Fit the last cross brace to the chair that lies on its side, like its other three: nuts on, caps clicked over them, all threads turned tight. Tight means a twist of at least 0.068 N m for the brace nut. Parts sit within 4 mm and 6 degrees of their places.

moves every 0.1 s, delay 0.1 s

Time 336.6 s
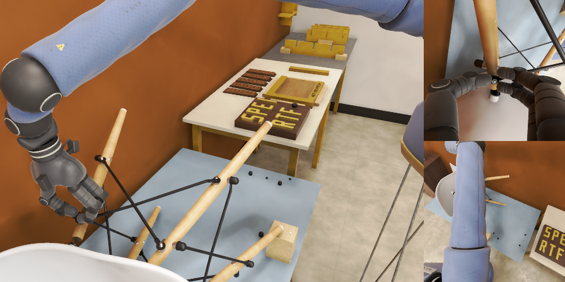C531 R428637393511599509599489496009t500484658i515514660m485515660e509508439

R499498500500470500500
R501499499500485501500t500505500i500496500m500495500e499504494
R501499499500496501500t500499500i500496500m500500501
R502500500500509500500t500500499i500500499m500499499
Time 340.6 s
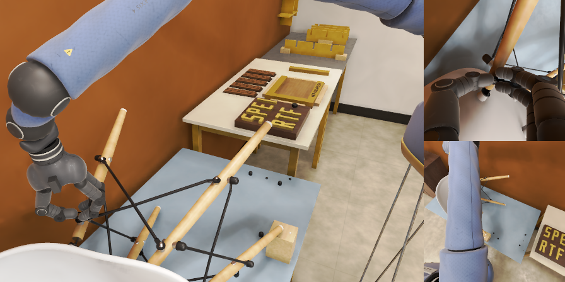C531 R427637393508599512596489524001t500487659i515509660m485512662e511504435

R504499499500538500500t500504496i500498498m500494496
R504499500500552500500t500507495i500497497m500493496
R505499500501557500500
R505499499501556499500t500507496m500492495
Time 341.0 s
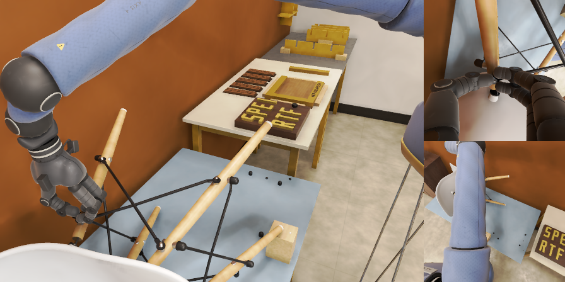C531 R428637393513599505591490460000t500488658i515506658m485513661e508512444

R505499498500554499500m500491495
R504499497500542500500t500504498m500495497
R503499498500523500500t500500499m500499500
R502499498500508500500t500498500i500502500m500501500
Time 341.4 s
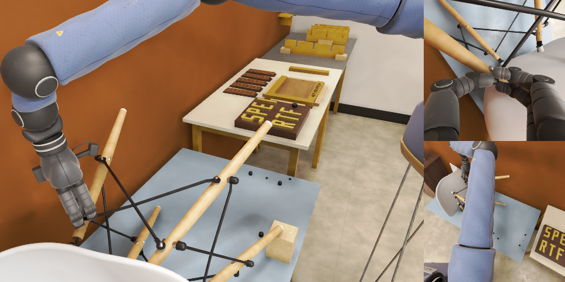C531 R429637393514599496553489416000t500488658i515506657m485513662e506519455

Rt500497500i500504500m500503500
Rt500496500i500504500m500504500
Rt500498500i500505501
Ri500505502m500500499
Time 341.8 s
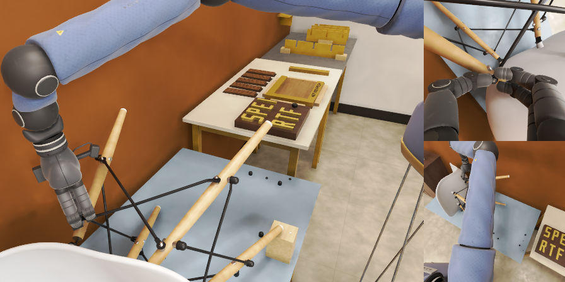C531 R429637392514599496551489415006t500484658i515510658m485516662e506520455

Ri500504502
R502498499500499500500
R502498499502488501500i500502501
R502498500504476503500
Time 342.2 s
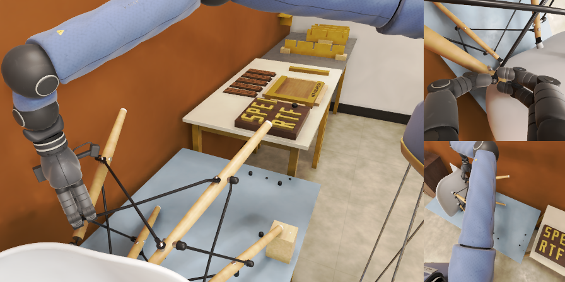C531 R429637393514599498557490418008t500484658i515514659m485516661e506519454

R502498499504480503500
R502498499502491502500
hold
R501499501500500500500
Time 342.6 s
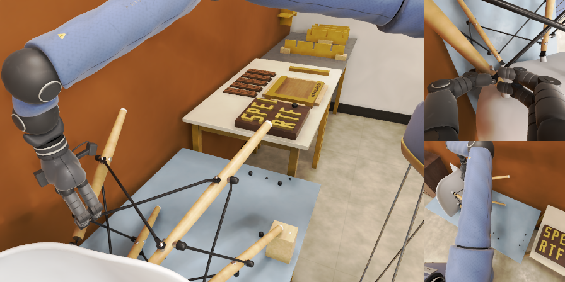C531 R430637393511599503571495430008t500484658i515514660m485516661e507516451

R501499500
hold
hold
Rt500503500i500497500m500496499
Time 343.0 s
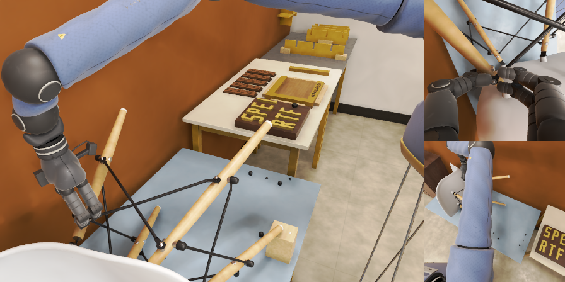C531 R429637393511599503571494430008t500484658i515514660m485516661e507516450

R501499499t500505500i500495500m500494499
hold
Rt500499500i500495500m500495500
Rt500501499i500499500m500498499
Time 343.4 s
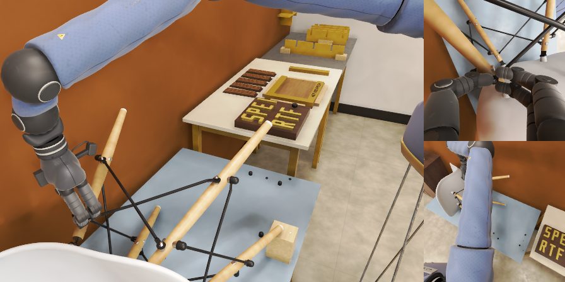C531 R429637393511599503571494430001t500486659i515509660m485512661e507516450

Rt500506496i500496497m500494496
Rt500512493i500493495m500491494
Rt500513492i500492495m500489493
Rt500513492i500494497m500487493
Rt500513492i500496499m500486493
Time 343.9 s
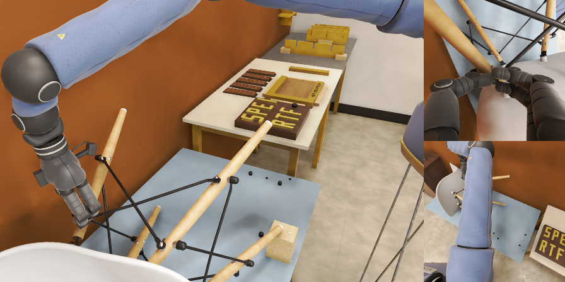C531 R429637393511599503571494430000t500488658i515502655m485513661e507516450

Rm500485492
Rt500513492
hold
R502499498500501500500
R502499497500507500500e499506495
R503499497500515500500
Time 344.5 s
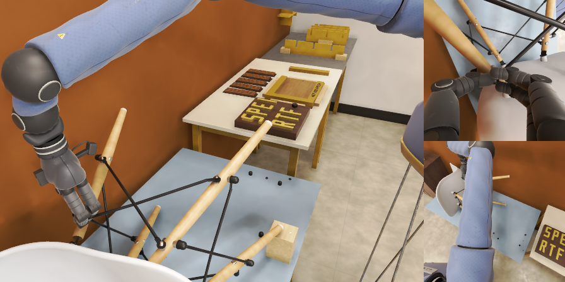C531 R429637394511599503570494428000t500488659i515501656m485513661e507516451

R503499497500519500500
R503499497500520500500
R502499496500520500500
R503499496500520500500
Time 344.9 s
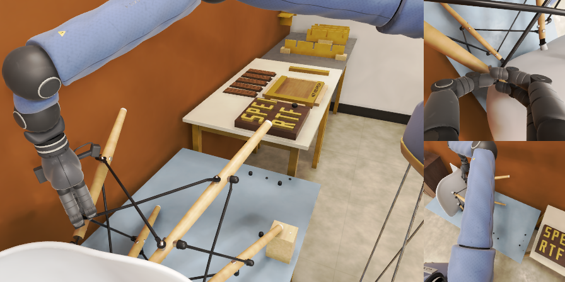C531 R430637393512599500548494412000t500488659i515501656m485513661e506519455

R503499496500520500500
R502500497500520500500e499505500
R502500496500520500500e500499498
R503500496500520500500e499504500
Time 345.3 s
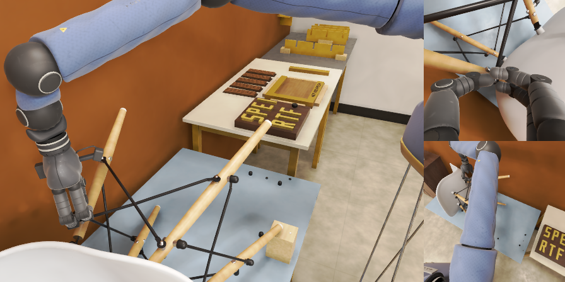C531 R430637393511599497521494402000t500488659i515501656m485513661e507519458

R503500496500520500500e499508505
R502500497500520500500e498512504
R502500497500513500500
hold
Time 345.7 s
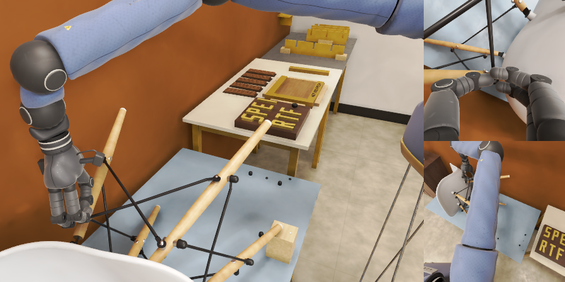C531 R430637392510599494493495400000t500488659i515501656m485513661e506521462

hold
R501498499
hold
Rt500514491i500497498m500483490
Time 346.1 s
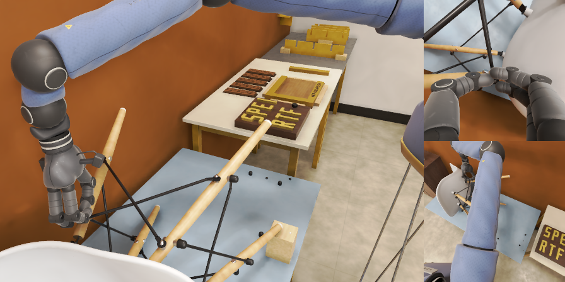C531 R430637393510599494492495400000t500488659i515501656m485513662e506521462

hold
R502498499
hold
hold
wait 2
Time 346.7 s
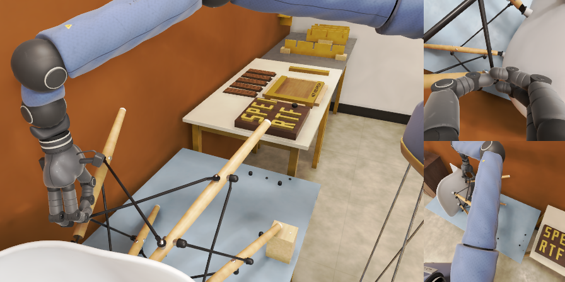C531 R430637393510599494492495400000t500488659i515501656m485513662e507521462

Rt500507496i500498499m500491495
R502499496t500501500i500499500m500499500
R503500495500501500500t500498500i500502500m500502500
R503500495t500497500i500503500m500504500
Rt500497499i500505500m500505500
Rt500497499i500509502
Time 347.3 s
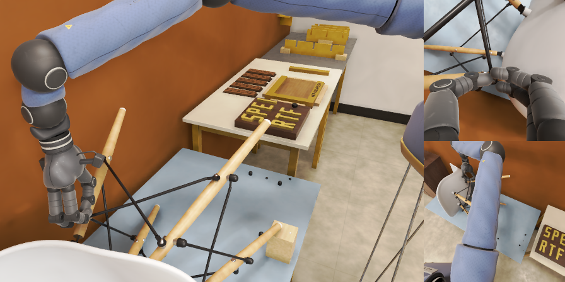C531 R430637392510599494491494401002t500484660i515503656m485515662e506522462

Ri500509502m500500499
Rt500500499i500507503
Ri500504502m500498499
Ri500503501
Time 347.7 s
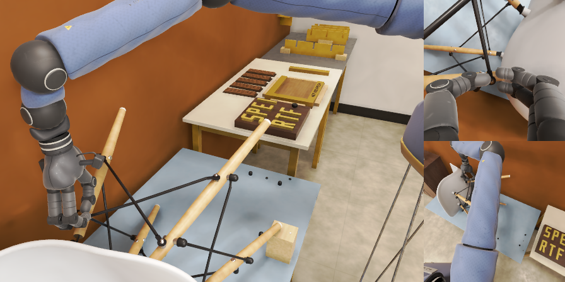C531 R430637392510599494491494401010t500482659i515513659m485516661e506522462

Rt500501499i500502501
Rt500502499
hold
R501497499
R501495499
R501492498t500503498
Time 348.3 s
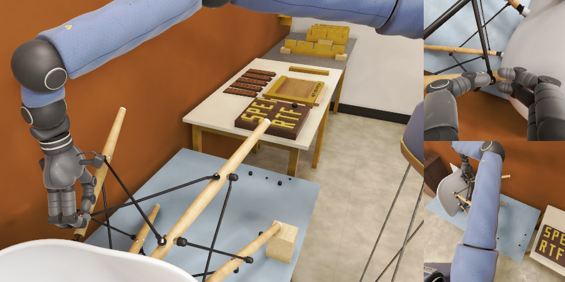C531 R430637392510599494491494401011t500482659i515515660m485515661e506521462

R502490498
R502486499t500499499i500504500m500503500e500493492
R502481501t500497501e502484493
R504472505500500501500i500503500e504477502
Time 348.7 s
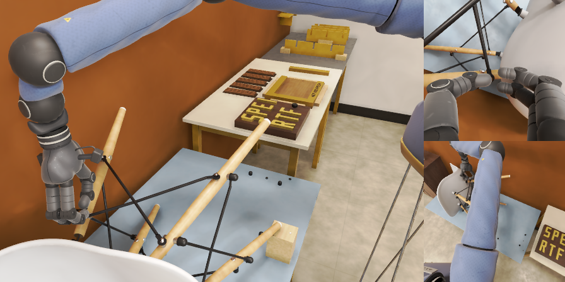C531 R430632392510599494491495401013t500482658i515517660m485517661e507517462

R509464511500501503500
R514463520499503506500e509482544
R519471527499505510500
R522478531498507512500
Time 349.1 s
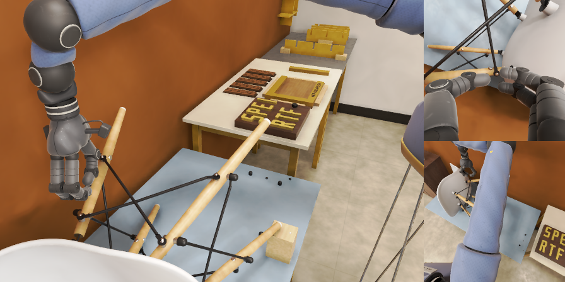C531 R435619400501600493488493401015t500481658i515518660m485518661e512507480

R524481532498508514500
R526488533498509516500
R529493535498510518500
R532499538497511519500e531504568
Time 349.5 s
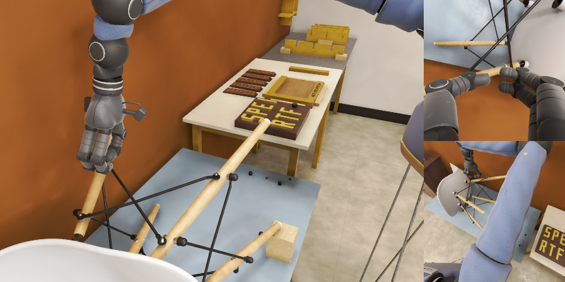C531 R446613416472596492476485404015t500481658i515518660m485518661e522504510

R534502542496513521500e534508567
R538506545495515520500e535514563
R540510547495516518500e535520559
R541514549495517513500e534520552
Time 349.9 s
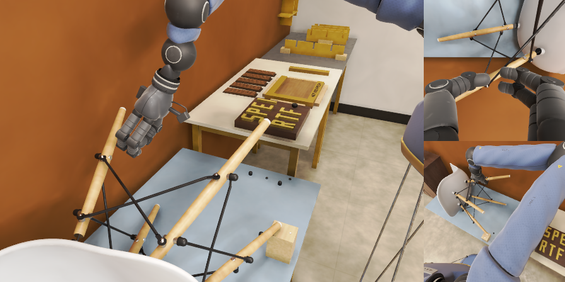C531 R459616433448585494464471411015t500481658i515518660m485518661e537508535

R540516549494517506500e533518545
R539517547494517501500
R539520547494518499500
R540521546494519498500
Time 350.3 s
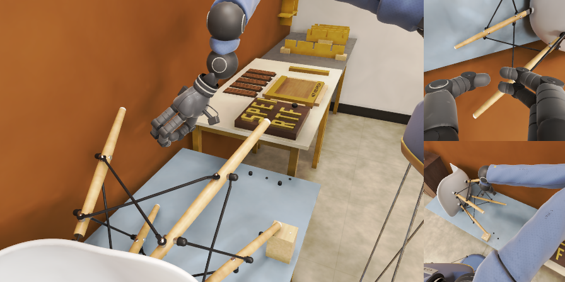C531 R475623454442582500445461426015t500481658i515518660m485518661e551516553

R540522545493520498500e532519532
R540524544493520499500e534518531
R539524544494519500500e537519531
R540526544494520499500e538521530
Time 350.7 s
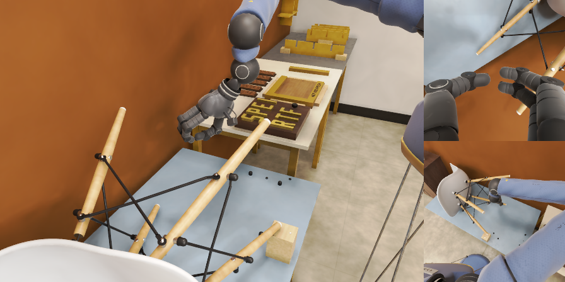C531 R492634474444583507427455449015t500481658i515518660m485518661e565523566

R540526542494520499500e539521528
R539528541494520499500e539521526
R540529541495519499500
R539528540495519499500
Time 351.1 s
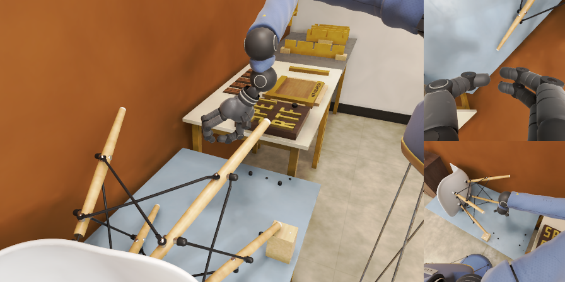C531 R508646492448584515416452476015t500481658i515518660m485518661e581532577

R540531539495519499500
R539531538496518500500
R539531538497518500500
R539532538496517497500
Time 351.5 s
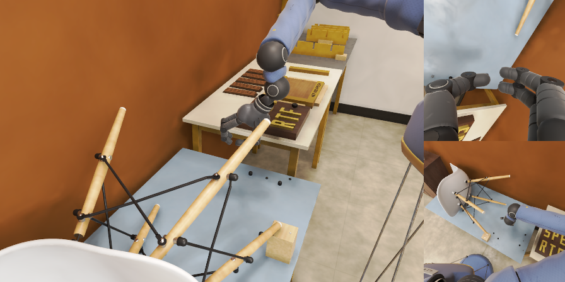C531 R525660509453586522413452503015t500481658i515518660m485518661e599541585

R539534538494516493500
R538534537491515489500
R537535537489514486500
R536536536488513484500
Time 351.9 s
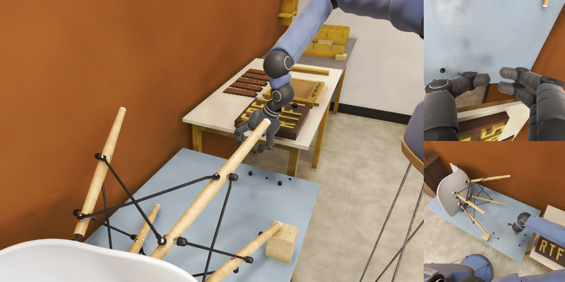C531 R543677527474595519410470530015t500481658i515518660m485518661e620545590

R535538534487512483500
R534540532487509484500
R533542531488505486500
R528540526492501490500
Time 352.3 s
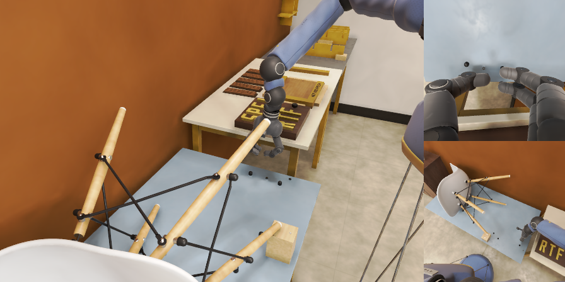C531 R556693539495600505410494543015t500481658i515518660m485518661e631546592

R523537520495500495500
R515531512498500498500
R509524506
R503514502500500500500
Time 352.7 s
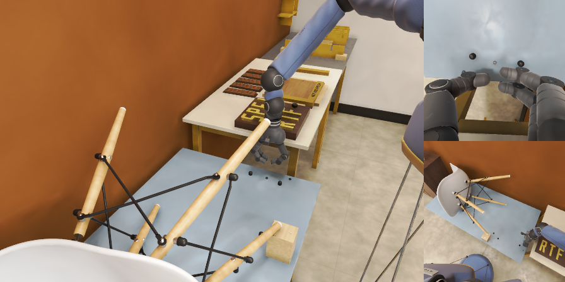C531 R563708545500600500410500543015t500481658i515518660m485518661e629547591

R502506500
hold
hold
hold
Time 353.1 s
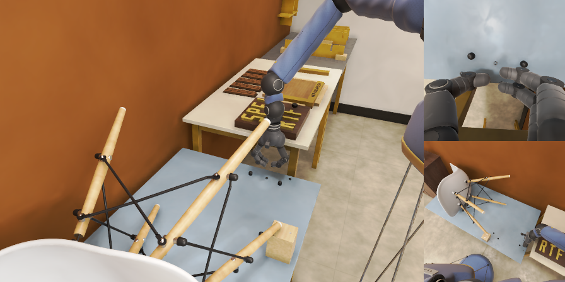C531 R563709545501600500410501543015t500481658i515518660m485518661e628548591

R501498499
hold
R500498499
hold
R500498499
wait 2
R501505499
R500514500500501500500
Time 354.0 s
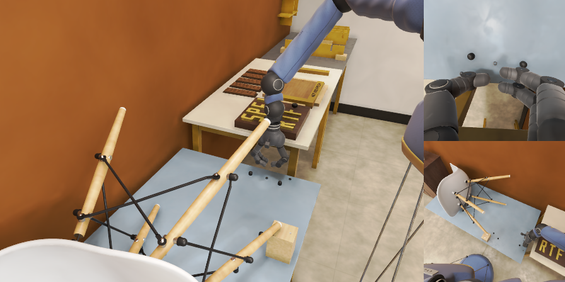C531 R563709545500600500410500543015t500481658i515518660m485518661e627548591

R500523500500502500500
R500527499500502501500
R500523500
R501517499e488508497
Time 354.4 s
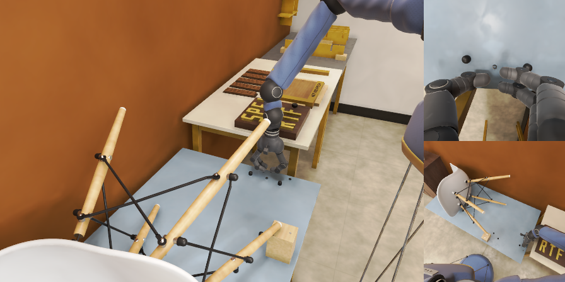C531 R563721545500600500411500546015t500481658i515518660m485518661e618551590

R501509499e494507498
R501502499
hold
hold
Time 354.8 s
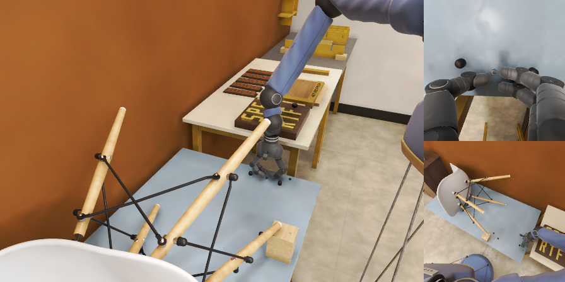C531 R563723545500600500411500546015t500481658i515518660m485518661e617552589

hold
R501500499
R501502499
R501502499e497506498
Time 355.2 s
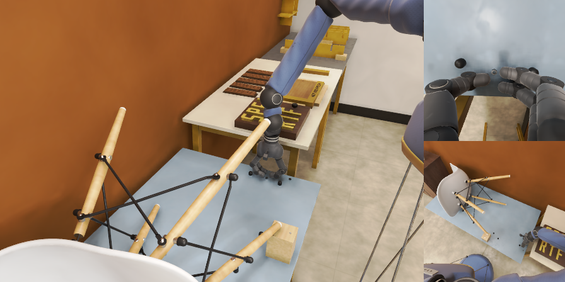C531 R563724545500600500411500545015t500481658i515518660m485518661e617552589

R501502499e499506499
R501501500
R500500500
R500500499
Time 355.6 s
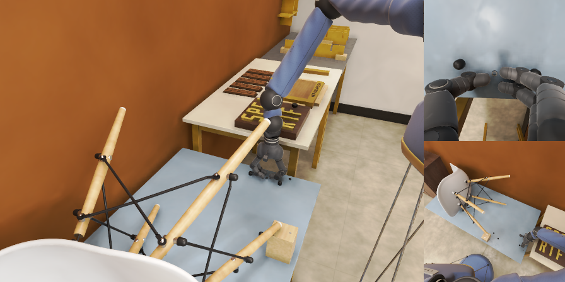C531 R563725545500600500411500545015t500481658i515518660m485518661e617553589

R501501499
R501501499
R501498499
Rm500501500
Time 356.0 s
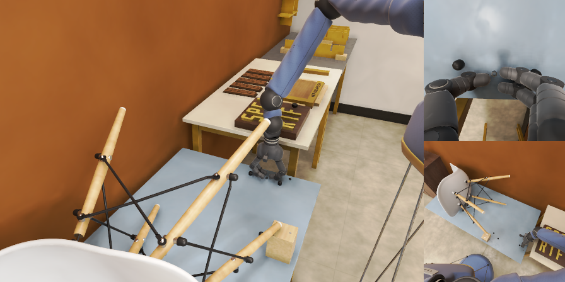C531 R563725545500600500411500545015t500481658i515518660m485518660e617554589

hold
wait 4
R500497500
hold
hold
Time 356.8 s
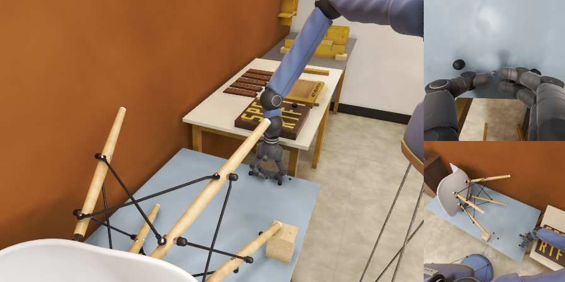C531 R563725545500600500411500546015t500481659i515518660m485519660e617553589

hold
Rt500505500i500495500m500495500
hold
Ri500495500m500495500
Rt500504500i500495500m500495500
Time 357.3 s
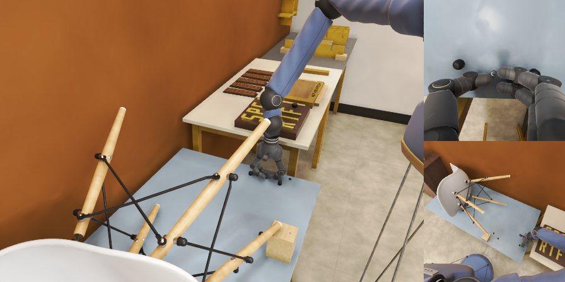C531 R563725545500600500411500546006t500485659i515514660m485514660e617553589

Ri500495500m500495500
Rt500504500i500495500m500495500
Rt500500499i500499499m500500499
Rt500501498i500498498m500500499
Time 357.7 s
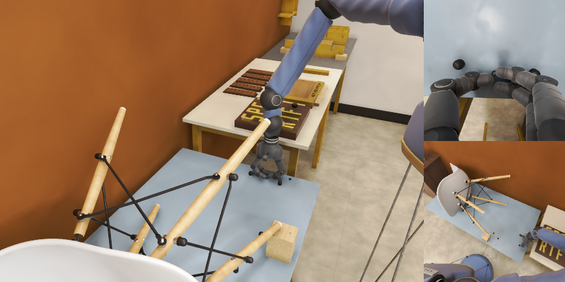C531 R563725545500600500411500546001t500487659i515512661m485509660e617553589

Rt500502497i500497497m500500499
Rt500503498i500496498m500498499
R501496499
R501493499m500499500
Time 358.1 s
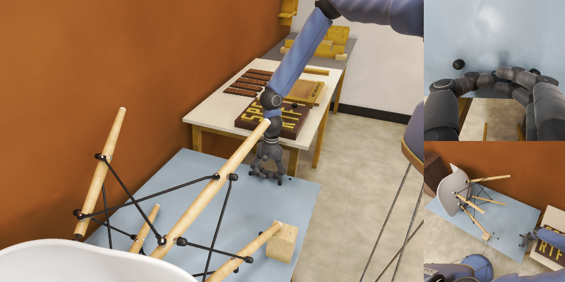C531 R563725545500600500411500545001t500487658i515512661m485509659e617553589

R501488499
R501485499
R501486499
hold
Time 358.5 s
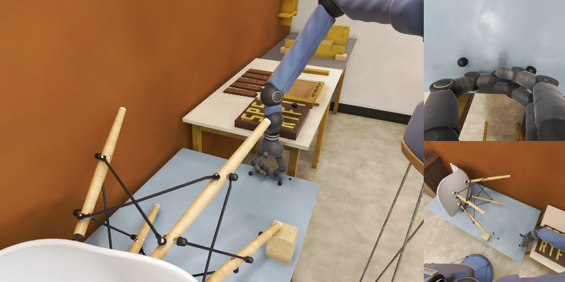C531 R563719545500600500411500546001t500487658i515512661m485508659e621552590

hold
R500499499
hold
R500493499
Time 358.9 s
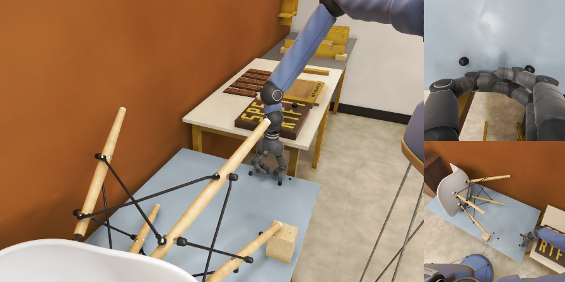C531 R563720545500600500411500545001t500487658i515512661m485508659e621551590

R500485498
R497474496501500500500
R492464492502499501500
R485455488504494503500
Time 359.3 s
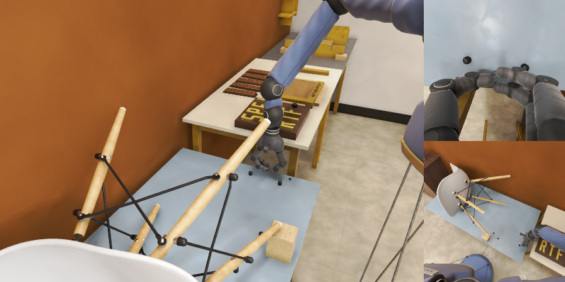C531 R561710544499600501411499545001t500487658i515512661m485508659e626549591

R479450482508488506500
R474447477511482509500
R472450474514479511500
R472454472515477512500
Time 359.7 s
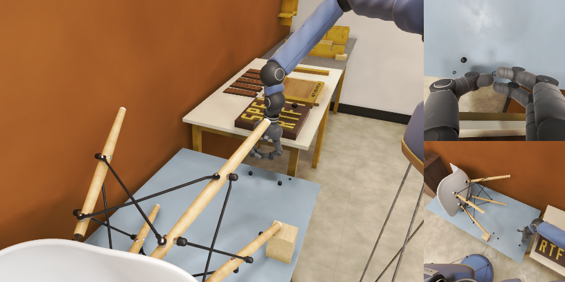C531 R550689536485598513404483522001t500487658i515512661m485508659e628547591

R472458472515477512500
R472460472515476511500
R473463471515476509500
R472463469514475507500
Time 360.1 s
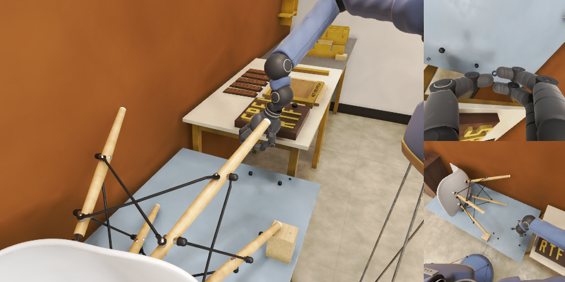C531 R538673525464590524407467484001t500487658i515512661m485508659e620548590

R471464468513474504500
R470464468512473501500e470495493
R471465467512473498500t500502500i500495497e465495491
R469463465512471496500e464493490
